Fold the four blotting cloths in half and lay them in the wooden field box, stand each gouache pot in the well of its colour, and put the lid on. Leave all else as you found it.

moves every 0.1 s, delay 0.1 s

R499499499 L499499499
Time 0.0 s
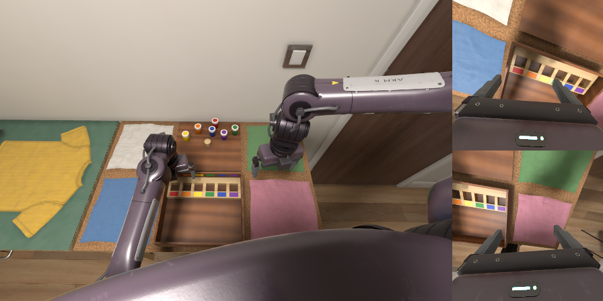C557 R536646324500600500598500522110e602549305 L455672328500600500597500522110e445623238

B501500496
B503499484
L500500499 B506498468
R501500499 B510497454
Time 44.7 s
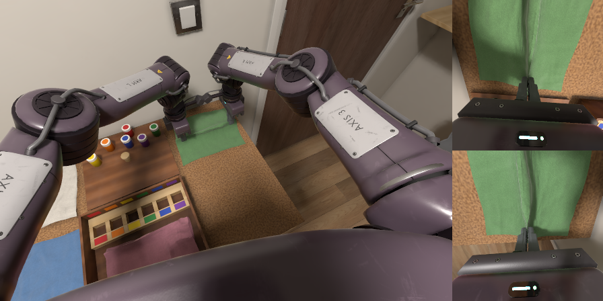C557 R505657384500600500457500590003e535559320 L460657363500600500542500409002e439559297

L498499497
hold
hold
R501495496e496499498 L499495496e502497500
R502488496e496493498 L499488496e502490500
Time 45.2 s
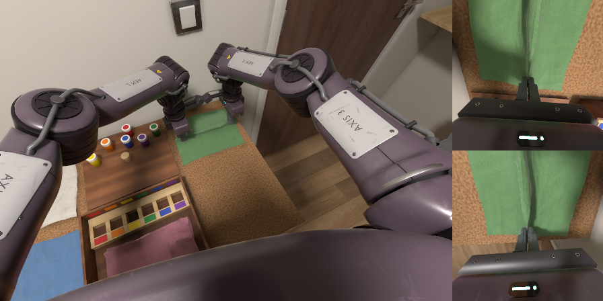C557 R505657384500600499457501590003e536558320 L460656363500600500542500409002e438558297

R502480497e495487498 L499481497e504485500
R502476497e496482499 L499477497e504483500
R502478497e496484499 L499478497e504484500
R502482497e495488498 L499481497e505486499
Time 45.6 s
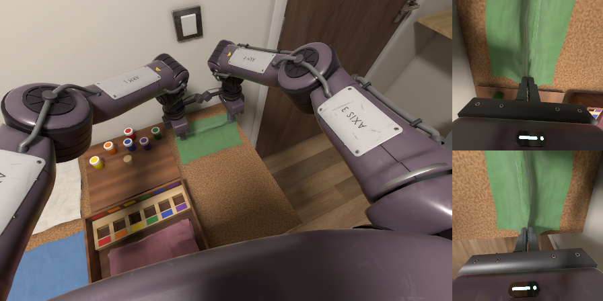C557 R505655384500600500457500590003e537557320 L460654363500600500542500409002e437557297

R501484496e494489498 L499484497e505488500
R501484497e494490498 L499485497e506489499
R501485497e493491497 L499486497e506490499
R501486496e493491497 L499486497e506490500
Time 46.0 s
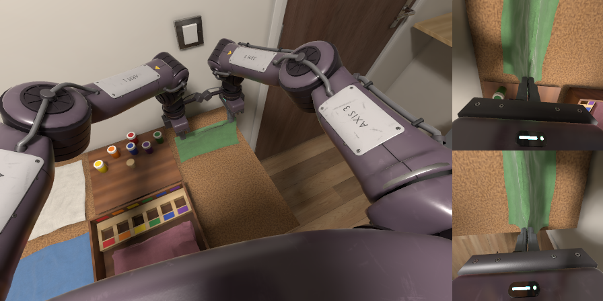C557 R505655384500600499457501590003e537557320 L460654363500600500542500409002e437557297

R502484496e494489498 L499485497e505489500
R502484497e494489498 L499485497e506488499
R501484497e493489498 L499483497e505488500
R501485496e493490497 L499484497e505489500
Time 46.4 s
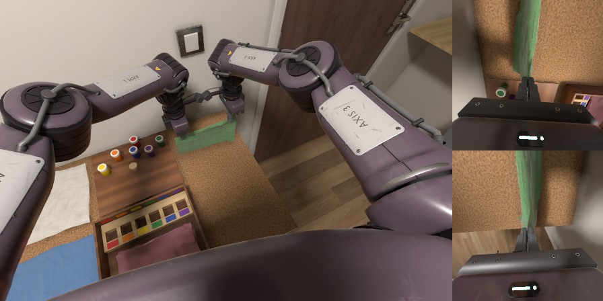C557 R505655384500600499457500590003e537557320 L460654363500600500542500409002e437558297

R502484496e493490497 L499485496e506489500
R502482497e493487497 L499483496500500500500e506486500
R501479497e493485498 L499479497e506483500
R501479496e494486498 L499480497e506484500
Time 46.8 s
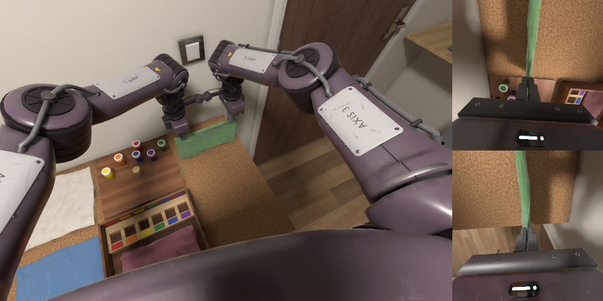C557 R505655384500600499457500590003e537557320 L460655363500600500542500409002e437557297

R502481496e494487498 L499481497e506486500
R502486497e492490497 L499485497e508488500
R501491497e490495496 L499491497e509493500
Re491501496 Le509500499
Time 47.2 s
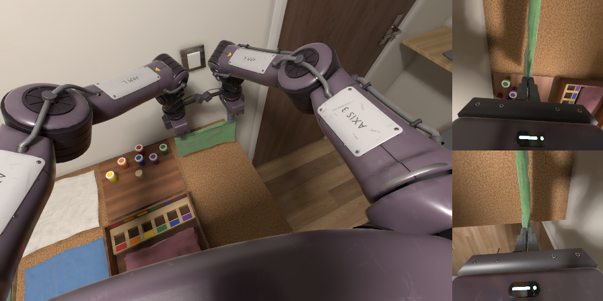C557 R505656384500600500457500590003e536558320 L460656363500600500542500409002e438558297

R502499496
hold
hold
hold
